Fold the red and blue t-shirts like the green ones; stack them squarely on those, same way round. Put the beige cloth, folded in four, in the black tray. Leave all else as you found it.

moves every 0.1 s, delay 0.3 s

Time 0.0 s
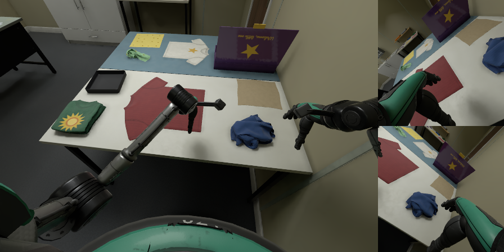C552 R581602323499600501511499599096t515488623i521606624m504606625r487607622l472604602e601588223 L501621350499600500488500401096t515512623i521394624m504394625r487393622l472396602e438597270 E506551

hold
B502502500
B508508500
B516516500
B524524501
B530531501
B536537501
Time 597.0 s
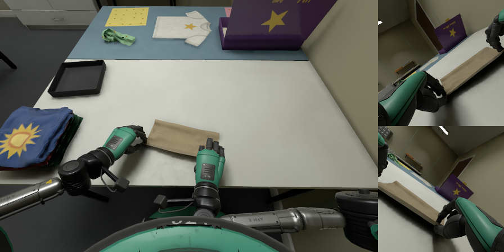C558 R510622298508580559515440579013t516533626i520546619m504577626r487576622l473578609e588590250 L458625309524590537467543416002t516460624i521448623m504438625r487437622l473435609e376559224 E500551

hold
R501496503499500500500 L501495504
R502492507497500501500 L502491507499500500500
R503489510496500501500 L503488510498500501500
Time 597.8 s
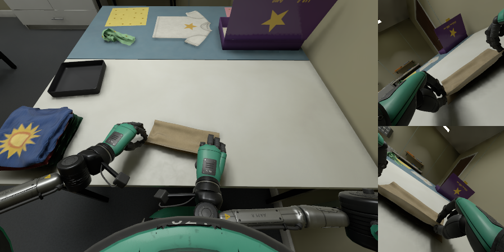C558 R511619300507582556516443581013t516533626i520545619m504577626r487576622l473578609e589590250 L459621311523590536467542415002t516460624i521448623m504438625r487437622l473435609e375558226 E500551

R505484518492500502500 L505482518496500502500
R505484519492500502500e504491512 L505482519495500502500
R505484520492500502500 L505483520495500502500
R506485520493500501500 L505484520495500502500
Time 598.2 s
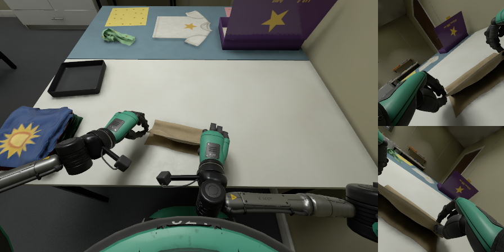C558 R512613306506587548516451586013t516533626i520545619m504577626r487576622l473578609e591587253 L460615317522592532466537414002t516460624i521448623m504438625r487437622l473435609e375557232 E500551

R506486520493500501500 L506484520495500502500
R505487519493500501500 L505485519495500502500
R505489519494500501500 L505487518496500501500
R505490517494500501500 L505489517496500501500
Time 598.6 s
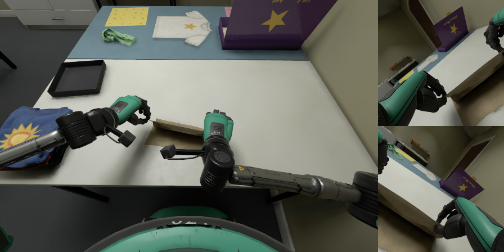C558 R514607314504592538517462591013t516533626i520545619m504577626r487576622l473578609e592584257 L462608325519595525465530411002t516460624i521448623m504438625r487437622l473435609e377558239 E500551

R505492516495500501500 L505491516496500501500
R504492514496500501500 L504492515497500501500
R503495511497500501500e501494507 L503494512498500501500
R501498504 L501498505
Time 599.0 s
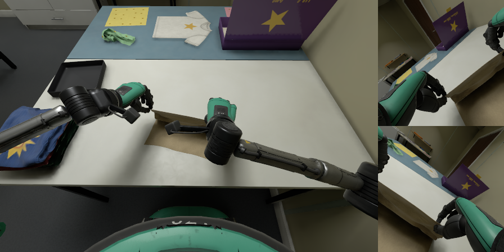C558 R516603321502596529518471594013t516533626i520545619m504577626r487576622l473578609e592581261 L465603333517597518465523409002t516460624i521448623m504438625r487437622l473435609e381562249 E500551

R500502498501500500500 L499502498501500500500
R498505493503500499500 L498505493502500499500
R498506491504500499500 L497506492503500499500
R498507490504500499500 L497508491
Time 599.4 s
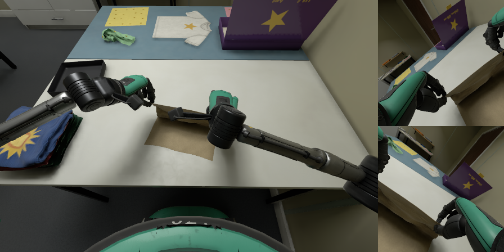C558 R517602324501596526518474595013t516533626i520545619m504577626r487576622l473578609e593580263 L466602336516597516464521409002t516460624i521448624m504438625r487437622l473435609e383563252 E500551

R498509490504500499500 L498509491502500499500
R498510490504500499500 L497509490503500499500
R497510490505500500500 L497509489503500499500
R497509489505500499500 L497510489503500499500
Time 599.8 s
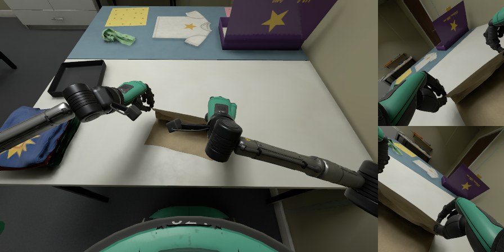C558 R516604321503595531518469593013t516533626i520545619m504577626r487576622l473578609e593581261 L465605333517597519464524410002t516460624i521448624m504438625r487437622l473435609e381563248 E500551

R497510489505500499500 L497511489503500499500
R497510489505500499500 L497512489503500499500
R497510489505500499500 L497511489503500499500
R498510489505500499500 L497511490503500498500
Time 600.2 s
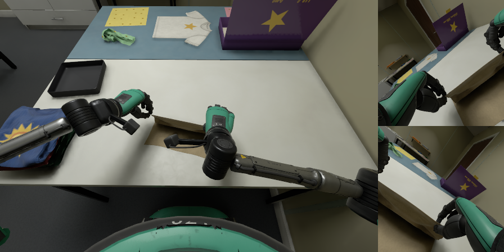C558 R515609317504592538517461591013t516533626i520545619m504577626r487576622l473578609e593583258 L463609328519595524465529411002t516460624i521448623m504438625r487437622l473435609e379562242 E500551

R498510490505500499500 L497511490503500498500
R498509490505500499500 L497511491503500499500
R498508491505500499500 L497510491503500499500
R498507492504500499500 L497509492503500499500e499499492
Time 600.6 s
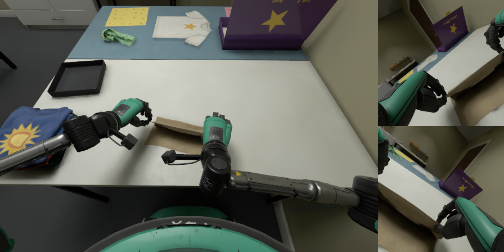C558 R514613312505589545517455588013t516533626i520545619m504577626r487576622l473578609e592585255 L462614324521594528466534412002t516460624i521448623m504438625r487437622l473435609e378561237 E500551

R498507493504499499500 L498509493502500499500e499499493
R499506494 L498508494502500500500e500501494
R499506495503500500500 L499506495502500500500e500502494
L499504497
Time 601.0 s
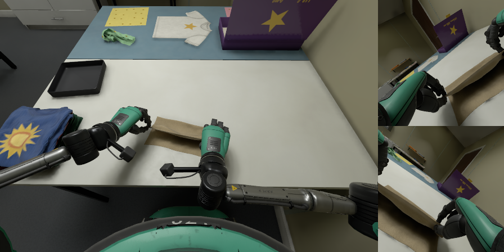C558 R513616309506586551516449585013t516533626i520545619m504577626r487576622l473578609e591587253 L461618321522592531466537414002t516460624i521448623m504438625r487437622l473435609e377561234 E500551

L500501499
hold
hold
hold
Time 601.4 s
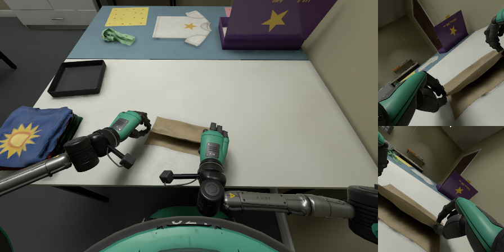C558 R513617308507585553516447583013t516533626i520545619m504577626r487576622l473578609e591587252 L461620320522592533466539414002t516460624i521448623m504438625r487437622l473435609e377562232 E500551

R500501498 L499501499
R500503497501500500500 L499502498501500499500
R499504496502500499500 L498504496
R499504495503500499500 L498505495
R499504494503500499500 L498505495501500500500
R498505493503500500500e499500500 L498505494502500500500
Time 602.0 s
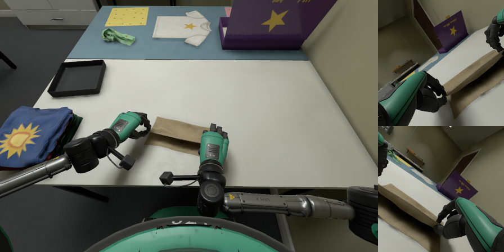C558 R513618307507584554516446582013t516533626i520545619m504577626r487576622l473578609e591588251 L461621319523591534466540415002t516460624i521448623m504438625r487437622l473435609e377562231 E500551

R498505493503500500500 L498505494502500499500
R498504493503500499500 L498505493
R499504493502500499500 L498505494501500499500
R499503494502500500500 L499504494
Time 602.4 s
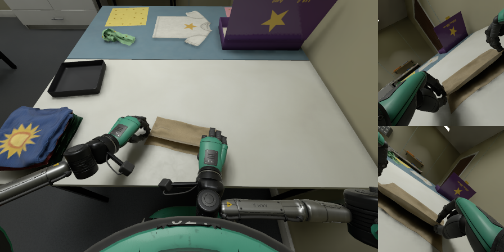C558 R512620305507582557516443580013t516533626i520546619m504577626r487576622l473578609e590589251 L460623317523591535466541415002t516460624i521448623m504438625r487437622l473435609e377563229 E500551

R499502495502500500500 L499503495501500500500
R499502496502500499500 L499502496501499500500
L499501498
R500500499
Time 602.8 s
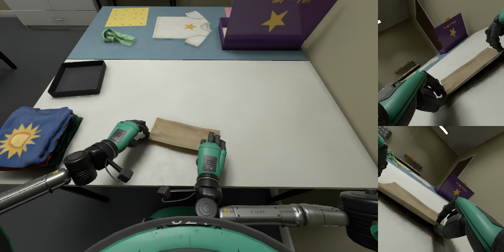C558 R511622303508580560515440578013t516533626i520546619m504577626r487576622l473578609e589590250 L460625314524590537467543416002t516460624i521448623m504438625r487437622l473435609e378563225 E500551

hold
hold
Rt498495498i500523508m500488499r500490500l500490500 L500499500t499511500i499487502m500499500r500499500l500499500
R500499499t498494497i500527508 L500498500t499514500i499483502m500498500r500498500l500498500
R500498500t498494498 L500497500t499515500i499483502m500498500
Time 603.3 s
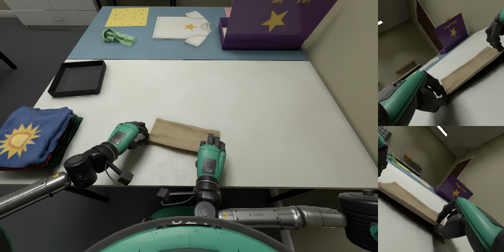C558 R511622302509579561515439577013t516533626i520546619m504577626r487576622l473578609e589590250 L459625314524590537468544416002t516460624i521448623m504438625r487437622l473435609e378564224 E500551

R500498500t500498500i500504501l500497500 L500497500t499507501i500495501
R500498500i500495499 L500498499i500502500m500499500r500499500l500499500
hold
R500499500 L500499500
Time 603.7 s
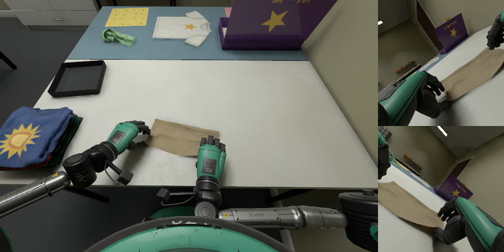C558 R511622302509579561515439578025t515528624i521571627m504565625r487566622l473568609e589590250 L459624314524590537468544416024t515473624i520431626m504436625r487435622l472433609e378563224 E500551

L500499500
R499499498 L499499498t500499500
R498499496499500501500 L498500495
R497499493 L497499493t500498500
R497500492498499500500 L496499492
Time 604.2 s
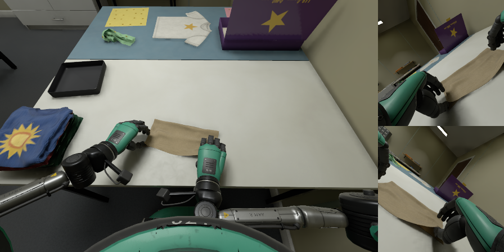C558 R511621302509579561515439578021t515529624i521565625m504565625r487566622l473567609e589590250 L459624314524590537467544416024t515473625i521435626m504435625r487435622l472433609e377563224 E500551

R498500492498499500500 L495499492
R498499492498500500500 L495499492
R499498492498500501500 L495498493499501500500
R499498492497499501500 L495497494498502501500
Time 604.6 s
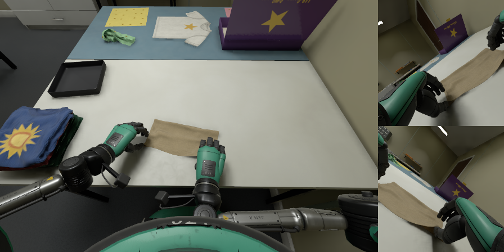C558 R510621299508580559514440579021t515529624i521565625m504565625r487566622l473567609e588590249 L458623311524590537468544416022t515472625i521435626m504435625r487435622l472433609e376560222 E500551

R501498493497499501500 L494495496497502501500
R502497494497499500500 L494494496497502501500
R503496494497500500500 L495492497497502501500
R504496495496500500500 L495491497497502502500
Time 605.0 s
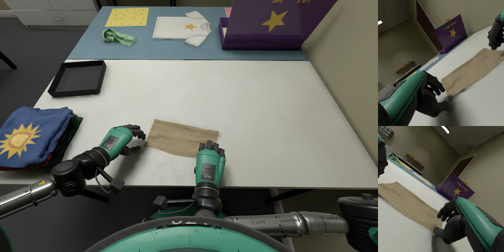C558 R510621297507582557515443581021t515529624i521565625m504565625r487566622l473567609e589591248 L456623308524590536466543416022t515471625i521435626m504435625r487435622l472433609e375556222 E500551

R504496496496499501500 L496490498497501502500
R505496497497499501500 L496491499497501501500
R504496497 L497491500497501501500
R504496498498500500500 L497493499498501501500
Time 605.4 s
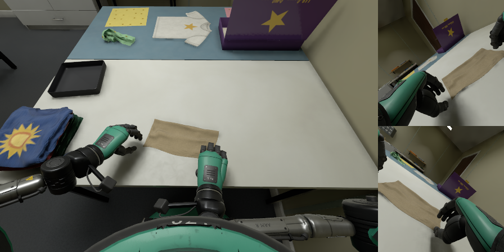C558 R511619294506585552514447584021t515529624i521565625m504565625r487566622l473567609e591590247 L453619307523592531463538415022t515471625i521435626m504435625r487435622l472433609e371545227 E500551

L498495499499501501500
hold
hold
hold
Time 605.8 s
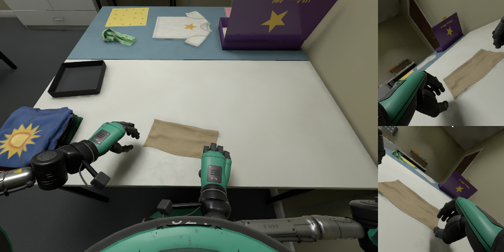C558 R512618293505586550514450585021t515529624i521565625m504565625r487566622l473567609e592589246 L452616306522593528462535414022t515471625i521435626m504435625r487435622l472433609e370539230 E500551

R504498503500499500500 L502498502499502500500t500505500i500496500m500495500r500495500l500495500
R508497506500498500500e512491505 L503496503499505501500t500510500i500490500m500489500r500490500l500489500
R512495509499497500500 L504495504499507502500t500512500i500488500m500488500r500489500l500488500
R513495510499496500500 L505495504499508502500r500491500
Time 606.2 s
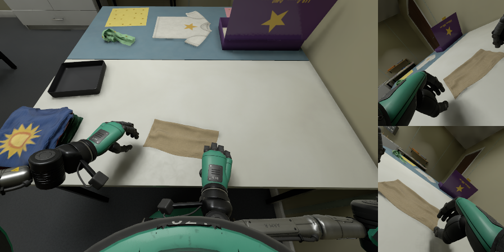C558 R512618293505587550514450586021t515529624i521565625m504565625r487566622l473567609e593588246 L452616306522594527461534415022t515471625i521435625m504435625r487434622l472433609e370537231 E500551

R514494511499496500500 L506494504498509502500m500496500
R515494511499496500500 L507494504498509502500
R517493513499495500500 L507493505498510503500l500499500
R518494514499495500500 L508494505498511503500
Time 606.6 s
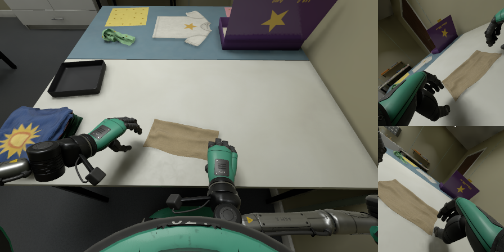C558 R516616296503587549510451586021t515529624i521565625m504565625r487566622l473567609e598584247 L453614307522595524453532418045t515483625i521423626m504423625r487423622l472421609e370538231 E500551

R519495515498494500500 L509494506498512503500
R520495516499494500500 L510494505498512503500
R521495517499493500500 L511494505498513503500
R521495517499493500500 L511495504497513503500
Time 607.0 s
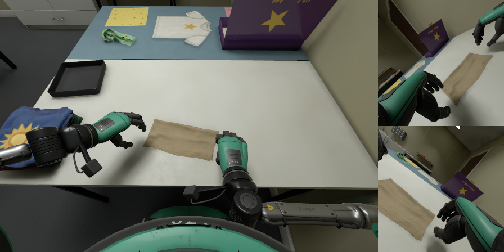C558 R524614301499588548504452588021t515529624i521565625m504565625r487566622l473567609e610573247 L457612309521596517439527425047t515484625i521422626m504422626r487421622l472419609e371542233 E500551

R522495517499493500500 L512496505497514503500
R522495518500493501500 L513497505497514504500
R522496518499493500500 L514498504498515504500
R521496518499493500500 L514499503499515503500
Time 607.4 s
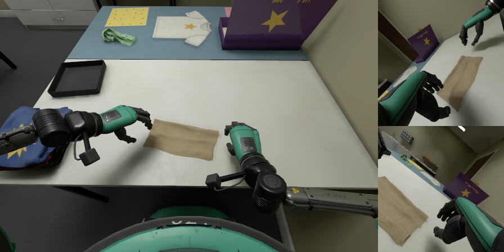C558 R531612307496589546496454589021t515529624i521565625m504565625r487566622l473567609e616563245 L460610311520597511428523435047t515484625i521422626m504422626r487421622l472419609e372547236 E500551

R521496517499493500500 L515500504500515503500
R521496517500494500500 L516501504500515503500
R520497516500494500500 L517501504501515504500
R519497516499494500500 L518501504501514504500
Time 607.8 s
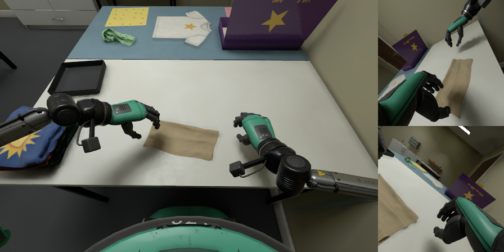C558 R539610314491589544488455588021t515529624i521565625m504565625r487566622l473567609e622551241 L466609312517598504415517450048t515484625i521422626m504422626r487421622l472419609e376556242 E500551

R517498515499494500500 L518502504501514504500
R516498514500495500500 L518503504500514503500
R515499513500495500500 L517503503500514503500
R514499512499496500500 L517503503500513503500
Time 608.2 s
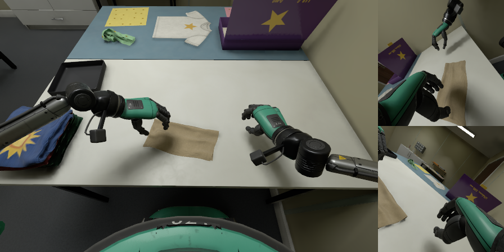C558 R548609322487590542479456587021t515529624i521565625m504565625r487566622l473567609e625541237 L473610314512599502405512472048t515484625i521422626m504422626r487421622l472419609e385566252 E500551

R512499510499496500500 L517504502501513503500
R510499509500497500500 L516505502501513503500
R506499505 L515505501501512503500
R502499502500499500500 L514505501500511503500
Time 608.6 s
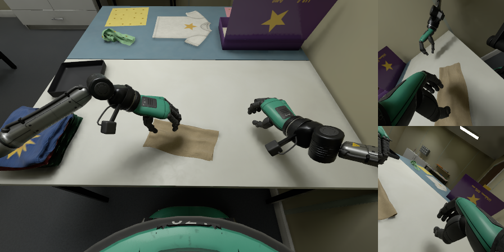C558 R554609327484590541473456586021t515529624i521565625m504565625r487566622l473567609e626539235 L480611315508600500401508491048t515484625i521422626m504422626r487421622l472419609e392571261 E500551

L513505501500510502500
L512505501500510502500
L511508500501509502500
L510512499501507501500
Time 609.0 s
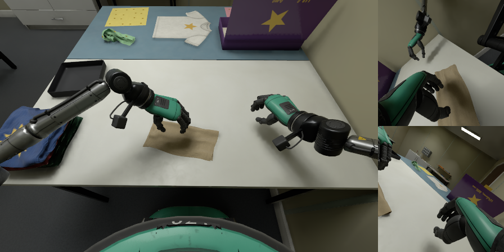C558 R556608329483590540471456585021t515529624i521565625m504565625r487566622l473567609e626538235 L486614316503600499400503508048t515484625i521422626m504422626r487421622l472419609e399573267 E500551

L508516498500505501500
L507517498500504501500
L504512499500503501500
hold
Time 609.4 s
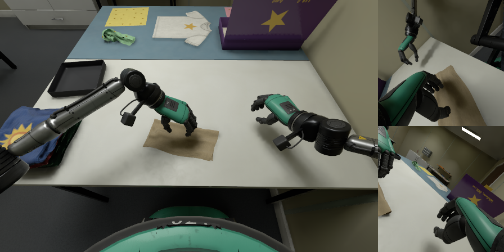C558 R556608329483590540471456585021t515529624i521565625m504565625r487566622l473567609e626538235 L490618316501600500402501519048t515484625i521422626m504422626r487421622l472419609e404575270 E500551

hold
hold
hold
L500501500
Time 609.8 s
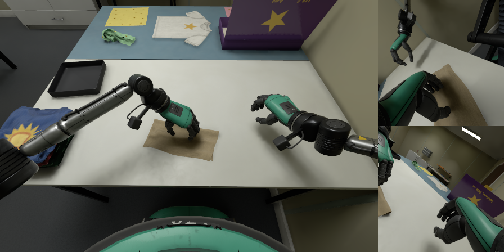C558 R556608329483590540471456585021t515529624i521565625m504565625r487566622l473567609e626538235 L492622315500600500403500523048t515484625i521422626m504422626r487421622l472419609e406576270 E500551

L500503500
L499504500
L499505500
L498506500
L499506500
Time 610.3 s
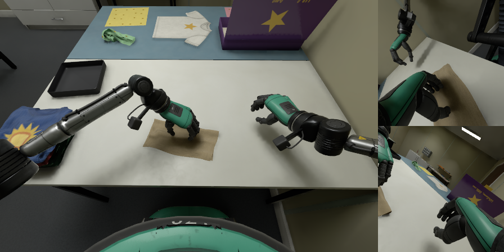C558 R556608329483590540471456585021t515529624i521565625m504565625r487566622l473567609e626538235 L492623315500600500403500523048t515484625i521422626m504422626r487421622l472419609e406576270 E500551

L499506500
L499506500
L499505500
L499504500
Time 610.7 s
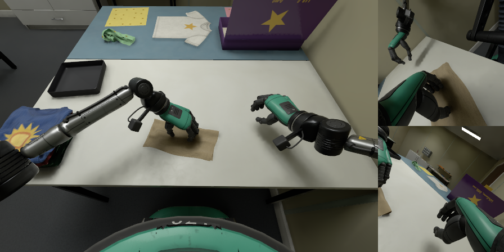C558 R556608329483590540471456585021t515529624i521565625m504565625r487566622l473567609e626538235 L491625316500600500403500522048t515484625i521422626m504422626r487421622l472419609e406576270 E500551

hold
Lt500501500
hold
hold
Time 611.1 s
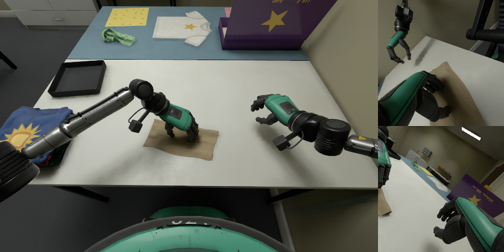C558 R556608329483590540471456585021t515529624i521565625m504565625r487566622l473567609e626538235 L491626316500600500403500523048t515484625i521422626m504422625r487421622l472419609e406577270 E500551

Lt500494500i500506500m500506500r500506500l500505500
Lt500488500i500511500m500511500r500511500l500511500
Li500512500m500512500r500512500l500512500
L499504500500500499500t500488500i500506500m500507500r500505500l500510500
Lt501495500i500506500m500505500r500505500
R500500500 Lt501495500m500503500
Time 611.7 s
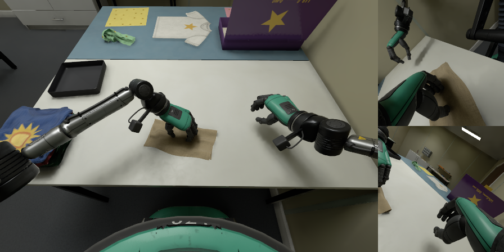C558 R556608329483590540471456585021t515529624i521565625m504565625r487566622l473567609e626538235 L491626316500600500403500523031t514477625i521431626m504431625r487431622l472429609e406577270 E500551

Lt501493498i500505499m500503499r500508500l500505500
Lt502482495i500509497m500505498r500507500l500506500
Lt503477492i500512496m500506498r500506500
Lt502486496i500507498m500504499
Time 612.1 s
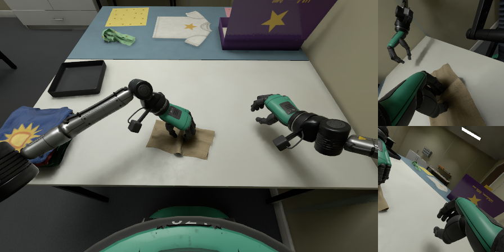C558 R556608329483590540471456585021t515529624i521565625m504565625r487566622l473567609e626538235 L491626316501600500403500522022t514473625i521436626m504436625r487435622l472434609e406577270 E500551

Lt500497499i500502500l501502500
Lt500500501i500501501m500500501r500501500
Lt500503501i500500501r500502500l500502500
Lt500504502l500502500
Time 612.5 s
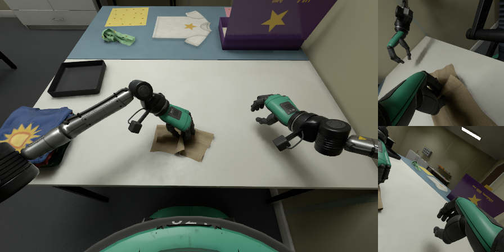C558 R556608329483590540471456585021t515529624i521565625m504565625r487566622l473567609e626538235 L491626316501600500403501523002t516459621i521443624m504441623r487442622l472441609e406577269 E500551

Lm500500501r500503500l500502500
Lt499503501i500498501
Lt499503501l500501500
Ll500501500
Lt500503501
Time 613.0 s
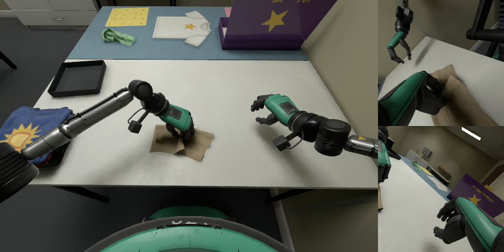C558 R556608329483590540471456585021t515529624i521565625m504565625r487566622l473567609e626538235 L491626316501600500403501522004t516462623i521444624m504441624r487446622l472443609e406577269 E500551

hold
Lt500503501
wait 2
L500502500t500497499i500501500m500502500
Lt501487496i500507498m500504499
Lt503477490i500512495m500507497r500501500
Lt503476488i499513494m500507497l500501500
Lt503476489r500502500
hold
